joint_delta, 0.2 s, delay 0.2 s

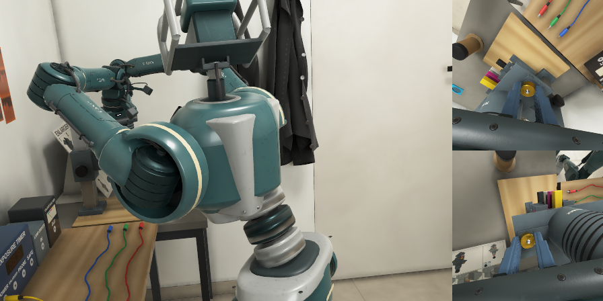R joints -51 146 40 65 -37 88 -23, 532 -288 251, -12 22 -97, -58 78 25, 24. L joints 120 -7 -103 73 -65 72 45, 450 -150 252, 20 -17 -96, 54 84 -4, 22. Torso joints 263. Base. Camera -408 815 562, 44 -85 -27, -89 -44 -7

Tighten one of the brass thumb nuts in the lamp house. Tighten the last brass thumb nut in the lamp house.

R503507486498514498959489 L471505537500458532031490 T501 B500500500
